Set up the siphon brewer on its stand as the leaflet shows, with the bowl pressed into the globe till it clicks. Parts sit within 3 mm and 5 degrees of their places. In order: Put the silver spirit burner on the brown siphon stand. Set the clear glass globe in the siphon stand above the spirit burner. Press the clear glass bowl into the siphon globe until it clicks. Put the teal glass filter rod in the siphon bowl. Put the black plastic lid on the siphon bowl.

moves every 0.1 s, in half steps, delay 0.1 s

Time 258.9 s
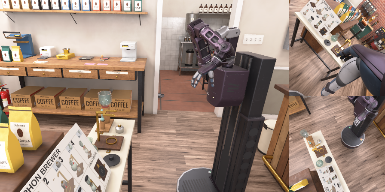C522 R577579488500600500401500485081t513490603i518589604m503589605r489590602l476588586e575513551

hold
R500496498
R500486498e500486500
R500470500e500468500
R500458500e500456500
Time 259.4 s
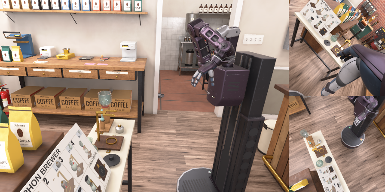C522 R577577488500600500401500485081t513490603i518589604m503589605r489590602l476588586e575512552

R500448498e502454502
R500444498e501456504
R500454498e500458502
R500460500e500458500
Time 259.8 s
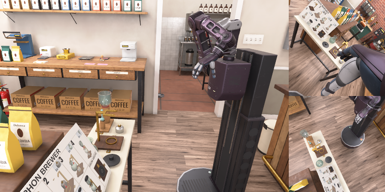C522 R577566488500600500401500484081t513490603i518589604m503589605r489590602l476588586e575503552

R500458500e500458500
R500458498e500458500
R500460498e500458498
R500460500e500458498
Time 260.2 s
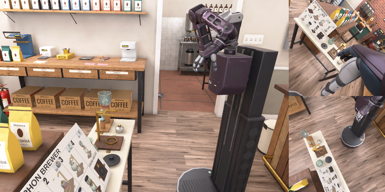C522 R577557488500600500401500485081t513490603i518589604m503589605r489590602l476588586e575494552

R500458500e500456500
R500460498e498456498
R500468498e499458494
R502482498e499472496
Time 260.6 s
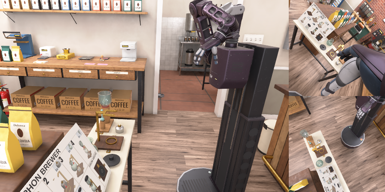C522 R577549488500600500401500485081t513490603i518589604m503589605r489590602l476588586e575485552

hold
R500500500
hold
hold
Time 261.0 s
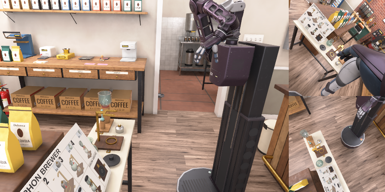C522 R577548488500600500401500484081t513490603i518589604m503589605r489590602l476588586e575481551

hold
B502502499
B506509498
B513517496
